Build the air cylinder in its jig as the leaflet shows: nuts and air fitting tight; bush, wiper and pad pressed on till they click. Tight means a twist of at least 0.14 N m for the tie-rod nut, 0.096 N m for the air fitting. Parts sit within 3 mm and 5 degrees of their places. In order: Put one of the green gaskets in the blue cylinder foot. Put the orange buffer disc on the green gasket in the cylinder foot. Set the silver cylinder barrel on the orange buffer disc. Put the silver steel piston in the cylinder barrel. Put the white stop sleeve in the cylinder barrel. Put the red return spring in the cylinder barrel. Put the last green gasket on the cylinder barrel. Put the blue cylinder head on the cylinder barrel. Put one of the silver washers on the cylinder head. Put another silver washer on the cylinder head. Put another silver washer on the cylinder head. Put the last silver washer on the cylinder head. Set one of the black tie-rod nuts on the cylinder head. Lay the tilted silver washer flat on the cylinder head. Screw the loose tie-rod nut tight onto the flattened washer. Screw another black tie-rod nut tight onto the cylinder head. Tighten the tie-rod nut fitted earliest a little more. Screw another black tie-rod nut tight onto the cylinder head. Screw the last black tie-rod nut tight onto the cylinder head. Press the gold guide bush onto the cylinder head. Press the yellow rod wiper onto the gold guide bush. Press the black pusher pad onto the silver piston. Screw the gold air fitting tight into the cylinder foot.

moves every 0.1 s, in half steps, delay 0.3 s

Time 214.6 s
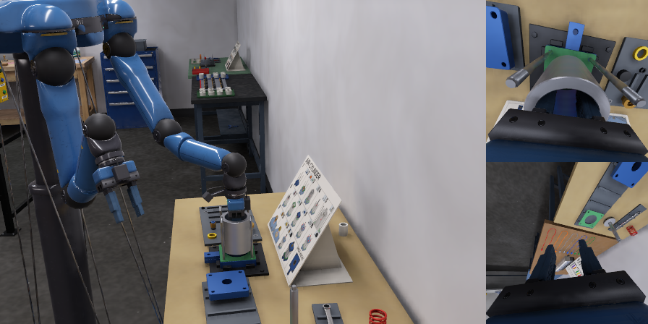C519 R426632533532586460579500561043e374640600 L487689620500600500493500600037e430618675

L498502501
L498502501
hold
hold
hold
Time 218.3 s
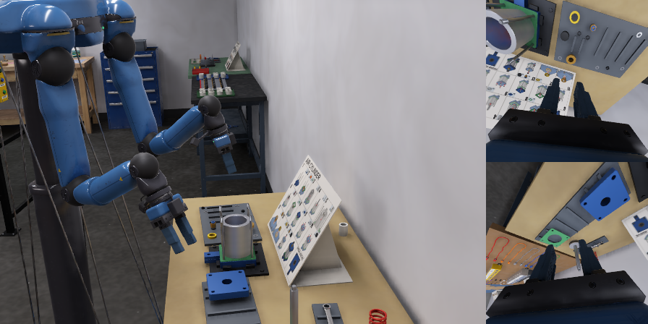C519 R456661549543587475551500586043e372641607 L483651673530595500480507598029e407638706

L494478604508488490500
L494478604509488492500
L494478604510488493500
L492478605508488495500
L492476605508488495500
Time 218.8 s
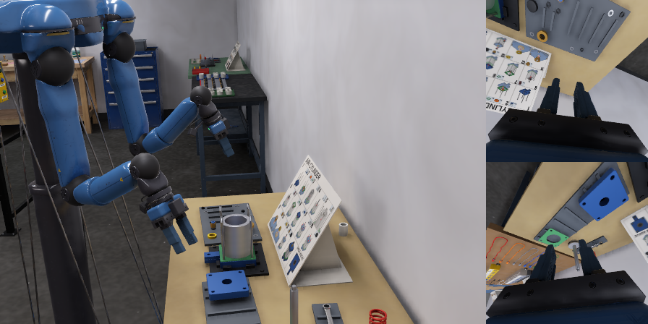C519 R456661549543587475550499586043e371641607 L481644702539591510470503595029e398640714

L492478605507490496500
L493478603507490496500
L493478603504490495500
L494476604504492495500
L494476604504492495500
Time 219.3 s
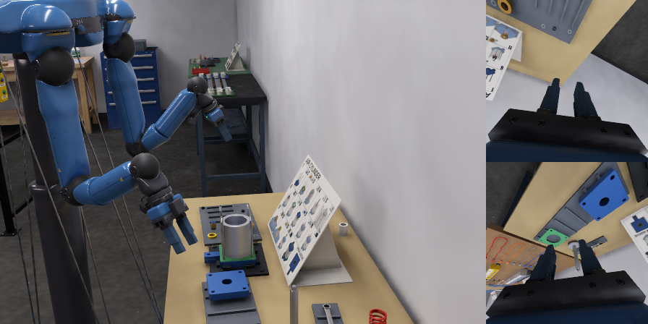C519 R456661549543587475550499586043e371641607 L479639727542589518462499592029e396641717

L494478601501492494500
L494480594501494494500
L494484575502496496500
L494488554502498496500
L497492528
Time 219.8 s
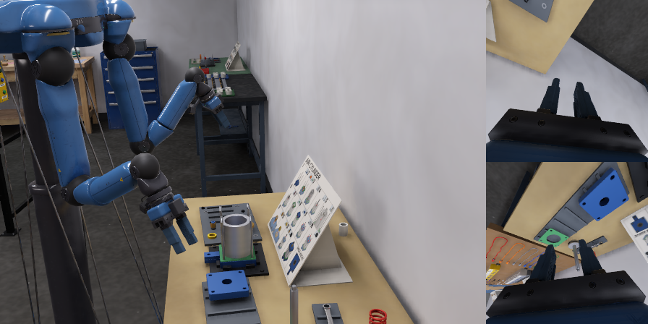C519 R457661549543587475550499586043e371641607 L476632757545586523455500589029e400640723

hold
hold
hold
L501500502
R500500500 L501500502 B501498502
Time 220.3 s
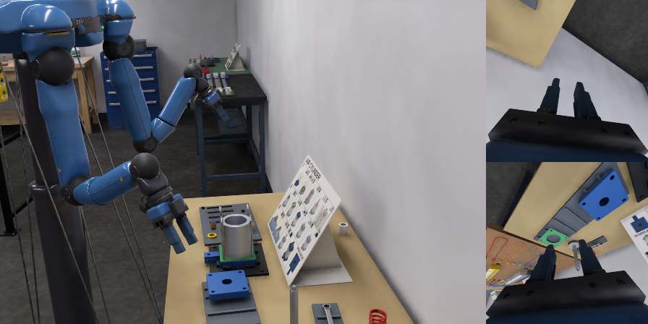C519 R456661549543587475551499586043e371641607 L475631764546585524454500589029e401640725

B503490507
B507479514
B511469521
B514460527
B517451532
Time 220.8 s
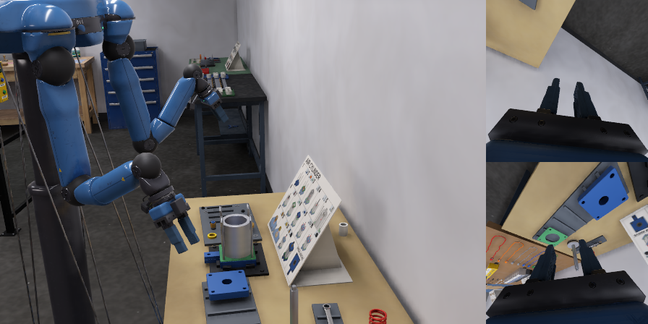C519 R459660549544586475549500587043e372641606 L474631765546586524453501588029e401640724

B520445536
B522442539
B522440541
B522440542
B522442540
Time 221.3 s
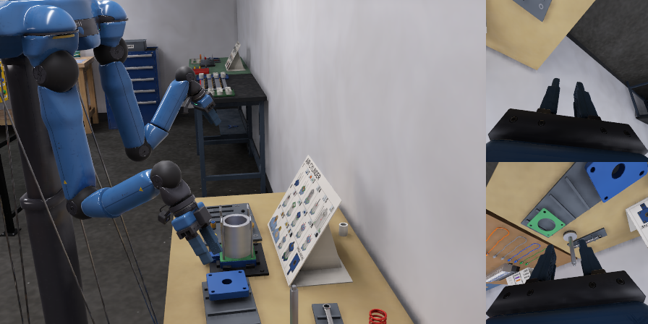C519 R476661534546587481539499592043e383641583 L467631750543585530443500582029e399640704

B520445537
B518450534
B515457529
B512466523
B508476517
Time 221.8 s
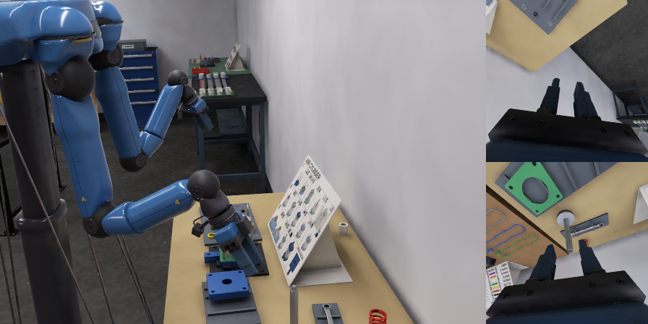C519 R504661519549587489523499597043e405641550 L459630730537585536430500571029e399640671

B505487509
hold
hold
hold
hold
